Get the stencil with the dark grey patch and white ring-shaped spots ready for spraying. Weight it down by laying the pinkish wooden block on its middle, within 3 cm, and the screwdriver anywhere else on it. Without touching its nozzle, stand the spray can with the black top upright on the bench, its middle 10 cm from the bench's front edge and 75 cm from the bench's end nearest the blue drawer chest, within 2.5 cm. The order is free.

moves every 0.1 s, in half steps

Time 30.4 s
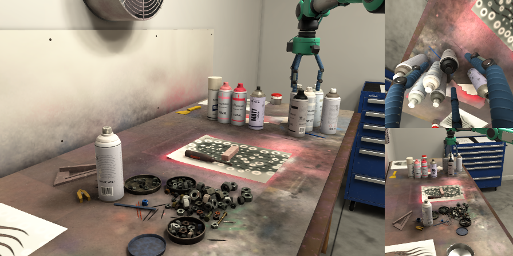C518 R613560581500600499433500426107e618479454

R500552502
R500552502502500500500
R500550500
R500542500
R500536500
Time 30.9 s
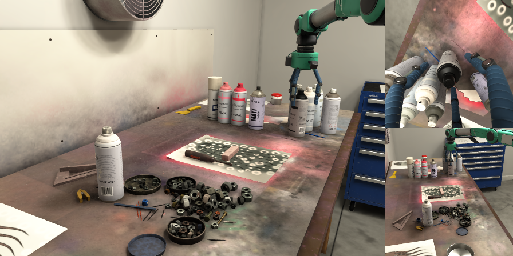C518 R613574581500600500433500426107e618486454

R500522500
R500508500
hold
hold
hold
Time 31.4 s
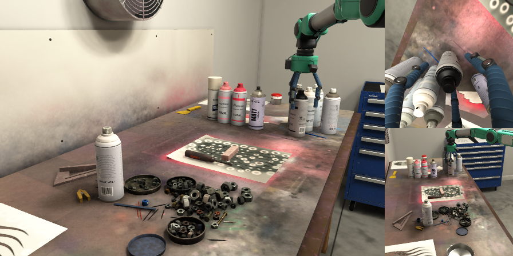C518 R613578581500600500433500426107e618487454

hold
hold
R500498500500500500460
R500500500500500500460
R500500500500500500460
R500500500500500500460
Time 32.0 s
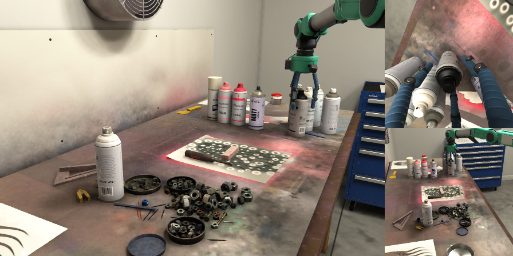C518 R613578581500600500433500426074e618487454

R500498500500500500466
hold
hold
hold
hold
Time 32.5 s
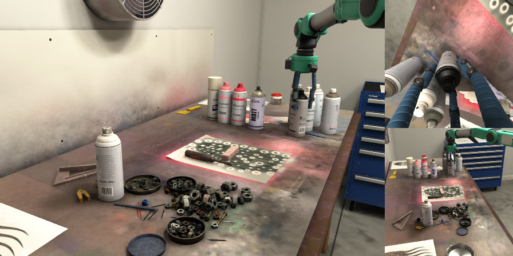C518 R613577581500600500433500426064e618487454

hold
R500496500
R500490500
R500480498
R501468494
R502468490
R500478486
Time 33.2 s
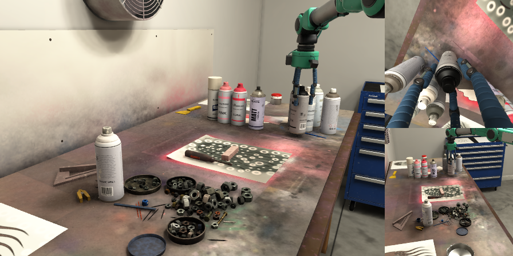C518 R613573580500600500433500426064e618480453

R500488488
hold
hold
hold
hold
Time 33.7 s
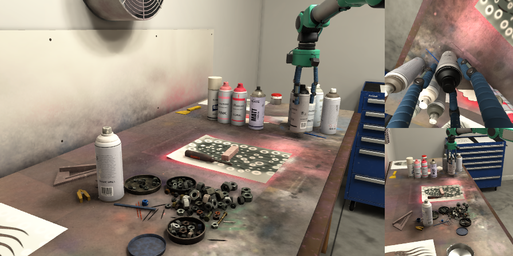C518 R613571579500600500433500426064e618476453

hold
hold
R502496500
hold
hold
hold
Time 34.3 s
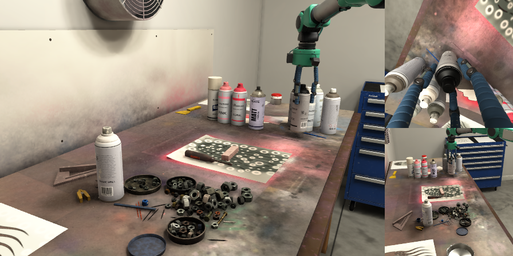C518 R613571579500600500433500426064e618476453

R500496488
R502496472
R504494450
R507496432
R509496418
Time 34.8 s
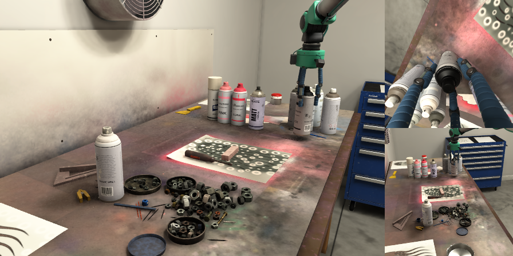C518 R614571567500600501433501426064e619458447

R508496412
R509498408
R509498404
R510496414
R506500436
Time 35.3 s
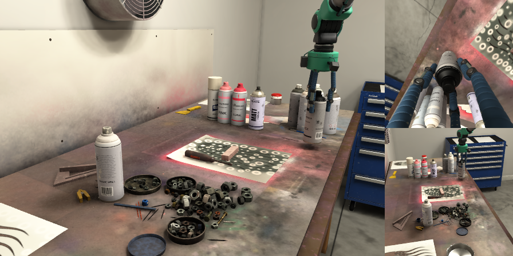C518 R616571543500600501433501426064e620434433

R504512462
R503522482
R501524496
R500522502
R500512500
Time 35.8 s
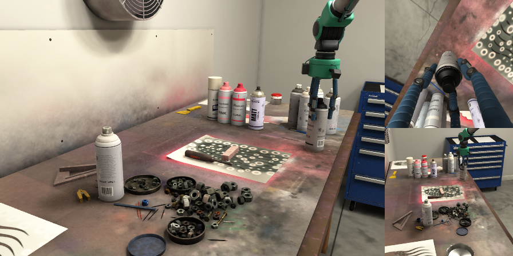C518 R617577540500600500433500426064e620433432

hold
hold
R500500500500500500531
hold
hold
hold
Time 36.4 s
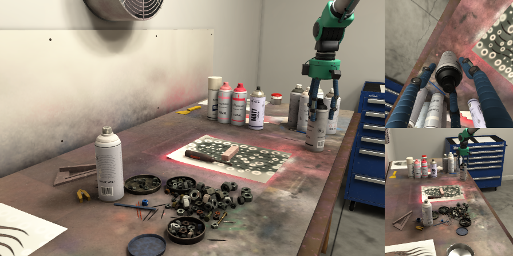C518 R617577540500600500433500426082e620434432

hold
hold
R500494500500500500503
R500484500
R498464500500500500508
